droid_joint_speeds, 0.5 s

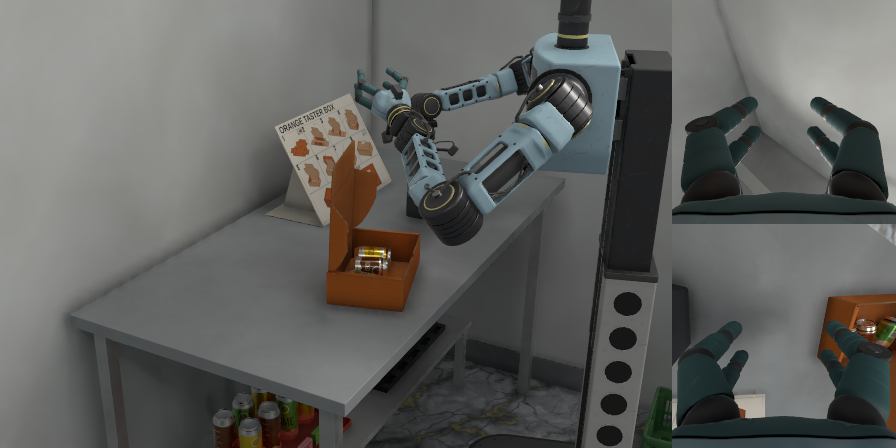R joints 21 69 -41 115 77 -73 -56, 385 -268 135, 0 26 -97, -1 97 26, 86, tips 19 -51 131, 19 51 131, -19 51 131, -19 -51 131. L joints 44 34 -66 120 -63 -19 20, 474 -83 466, 53 -77 36, 81 58 4, 54, tips 19 35 131, 19 -35 131, -19 -35 131, -19 36 131. Torso joints 794. Base. Camera 126 1829 922, 21 -90 -38, -98 -22 0

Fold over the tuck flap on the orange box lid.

[0.00, 0.00, 0.00, 0.00, 0.00, 0.00, 0.00, 0.22, 0.000, 0.000, 0.000, 0.000, 0.000, 0.000, 0.000, 0.000, 0.000, 0.000, 0.000, 0.000, 0.63, 0.52, -0.11, -0.24, -0.13, 1.31, -1.32, 0.51, 0.000, 0.000, 0.000, 0.000, 0.000, 0.000, 0.000, 0.000, 0.000, 0.000, 0.000, 0.000, 0.000, 0.000, 0.000, 0.000]
